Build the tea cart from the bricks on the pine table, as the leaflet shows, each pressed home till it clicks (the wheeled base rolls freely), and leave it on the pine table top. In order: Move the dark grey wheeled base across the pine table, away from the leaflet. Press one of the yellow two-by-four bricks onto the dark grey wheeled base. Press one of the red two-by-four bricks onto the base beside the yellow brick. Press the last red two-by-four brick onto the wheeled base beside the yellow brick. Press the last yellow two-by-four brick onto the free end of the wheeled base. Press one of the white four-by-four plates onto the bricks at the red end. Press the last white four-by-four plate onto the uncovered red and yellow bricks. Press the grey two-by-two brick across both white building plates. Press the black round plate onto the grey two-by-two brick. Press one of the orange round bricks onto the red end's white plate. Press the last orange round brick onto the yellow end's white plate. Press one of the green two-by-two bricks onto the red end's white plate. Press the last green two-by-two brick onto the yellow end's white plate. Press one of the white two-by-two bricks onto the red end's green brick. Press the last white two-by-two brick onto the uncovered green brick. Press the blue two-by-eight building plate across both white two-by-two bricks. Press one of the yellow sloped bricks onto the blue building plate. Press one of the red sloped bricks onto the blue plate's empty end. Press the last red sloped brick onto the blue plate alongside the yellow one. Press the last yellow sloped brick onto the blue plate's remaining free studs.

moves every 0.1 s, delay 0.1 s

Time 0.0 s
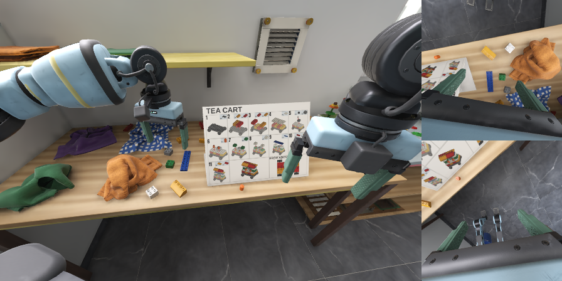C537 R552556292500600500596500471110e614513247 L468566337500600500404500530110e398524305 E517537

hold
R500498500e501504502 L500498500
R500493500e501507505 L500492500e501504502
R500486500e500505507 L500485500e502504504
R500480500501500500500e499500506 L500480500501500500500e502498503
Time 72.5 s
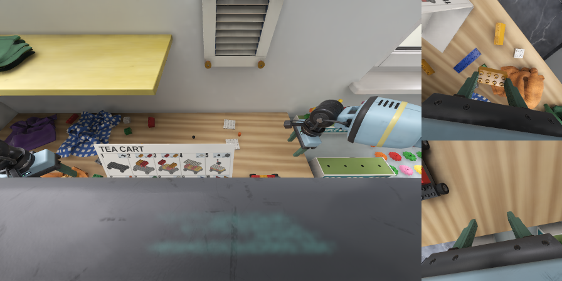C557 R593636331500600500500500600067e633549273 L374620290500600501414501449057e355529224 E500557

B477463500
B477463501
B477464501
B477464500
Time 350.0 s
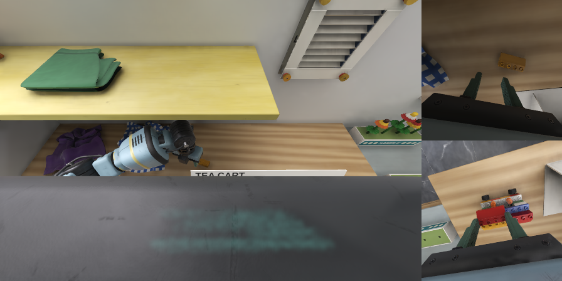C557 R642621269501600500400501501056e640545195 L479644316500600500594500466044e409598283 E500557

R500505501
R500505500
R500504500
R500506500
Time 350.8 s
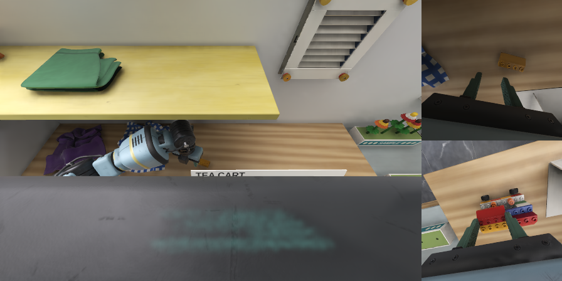C557 R642624270501600500400501501056e641545196 L479644316500600500594500466044e409598283 E500557

R502504500
R501502500
R500501500
R500501500
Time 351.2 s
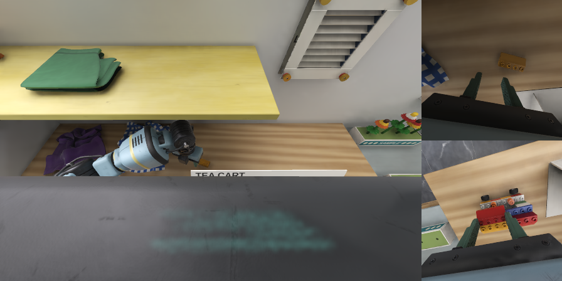C557 R642624269500600500400500501056e640544196 L479644315500600500594500466044e409598283 E500557

hold
hold
hold
R500501500500500500510 L500500500500500500470
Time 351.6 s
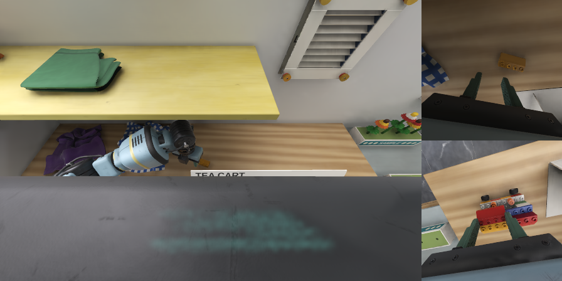C557 R642624269500600500400500501056e640544196 L479643315500600500594500466044e409598283 E500557

hold
hold
hold
hold
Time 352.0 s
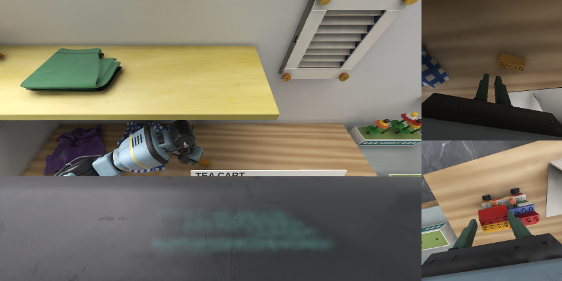C557 R642624269500600500400500501066e640544196 L479643315500600500594500466014e409598283 E500557

hold
R501497500 L502501500500493500500
R502490501 L504501501500481500500e502498503
R506478502 L507501502500468500500e506499504
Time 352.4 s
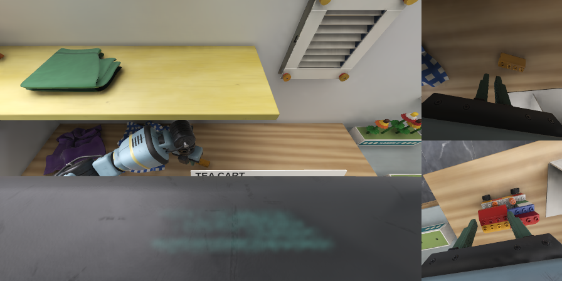C557 R642624269500600500400500501066e640544196 L479644315500600500595500469014e409598283 E500557

R510464504e498501496 L510502504500458500500e510500505
R513456505e499501498 L514504503500453500500e514502504
R514453506e501499502 L516503504501451500500e515501505
R513460505e502498504 L516503505501451500500e514499506
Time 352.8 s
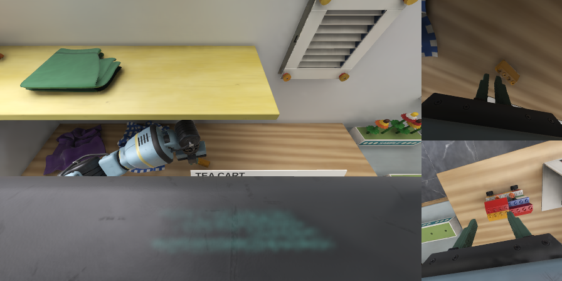C557 R646610271500600500400500501066e639544194 L483645317500600500597500526014e413598285 E500557

R509472504e502499505 L515503505500451500500e514500505
R505485503 L512502504500455499500e512500504
R502494501 L509502502500462499500e509504500
L505501501500474500500
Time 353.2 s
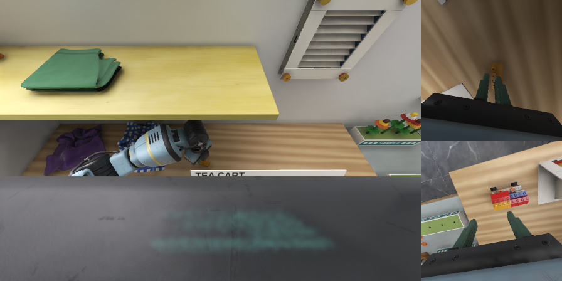C557 R650597272500600500400500501066e640544195 L489646319500600500557500582014e419598287 E500557

hold
L500500500500497500500
hold
hold
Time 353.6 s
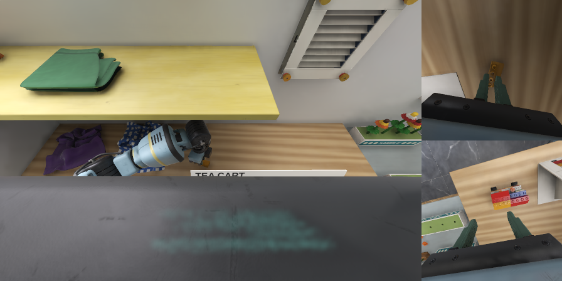C557 R650597272500600500400500501066e640544195 L491646319500600500536500593014e421600286 E500557

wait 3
L501504500
L502507500500501500500
L502507500
L501505500
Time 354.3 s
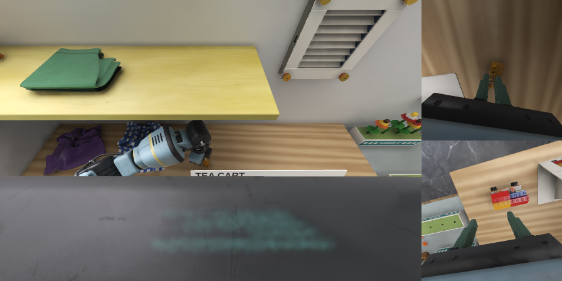C557 R650597272500600500400500501066e640544195 L491647319500600500537500593014e421600286 E500557

L500506500
L500506500
L500504500
hold
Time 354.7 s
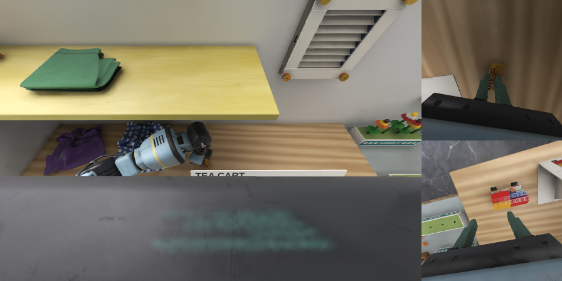C557 R650597272500600500400500501066e640544195 L491650319500600500537500593014e421601285 E500557

hold
L500500500
L500499500
hold
L500499500
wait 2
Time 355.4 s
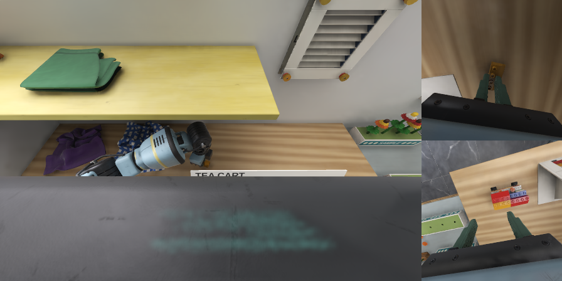C557 R650597272500600500400500501066e640544195 L491650319500600500537500593014e421601285 E500557

L500500500500500500486
hold
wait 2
L500499500
L499495499
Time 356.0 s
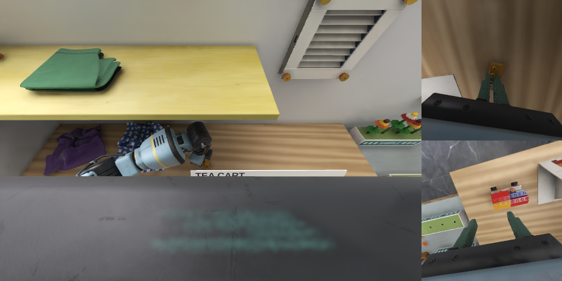C557 R650597272500600500400500501066e640544195 L491650319500600500537500593009e421601285 E500557

L496491498500501500500
L488488492500507500500
L479487486500515500500
R500500500 L473489482500527500500
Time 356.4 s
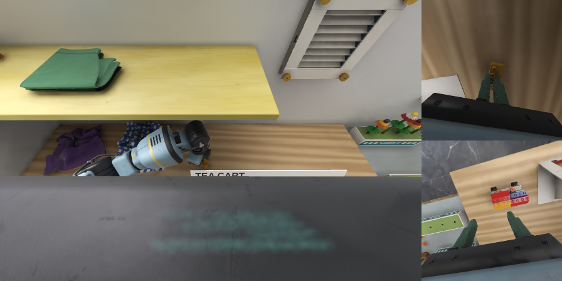C557 R650597272500600500400500501066e640544195 L489646317500600500541500591009e418600285 E500557

L471492481500538500500
L471494480499542500500
L471494480499543501500
L470495480500543501500
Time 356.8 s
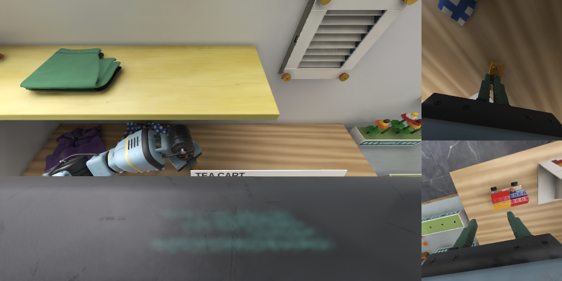C557 R650597272500600500400500501066e640544195 L479643310500600501575499566009e404594284 E500557

L470495480500543500500
L470496479499542500500
L471495480499543500500
L471495480499543500500
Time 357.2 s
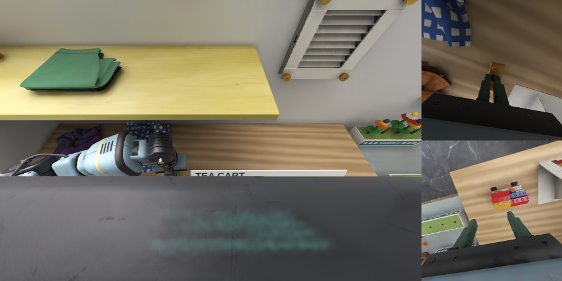C557 R650597272500600500400500501066e640544195 L464640301500600501600500502009e389586280 E500557

L470495480500543500500
L471496481500543500500e472475484
L473496482500542501500e475475485
L480496487500536501500
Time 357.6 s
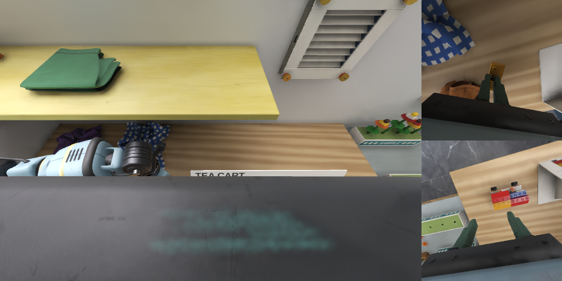C557 R650597272500600500400500501066e640544195 L451638292500600501581500441009e376577273 E500557

L487498491499528500500
L494500496499516500500
L498500499
L500500500500501500500
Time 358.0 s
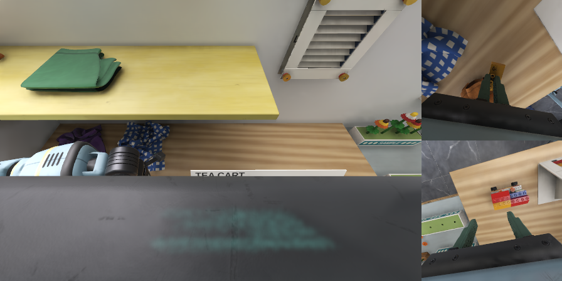C557 R650597272500600500400500501066e640544196 L445638288500600500551500414009e370571269 E500557

hold
hold
B499500500
B493499500
B480496500
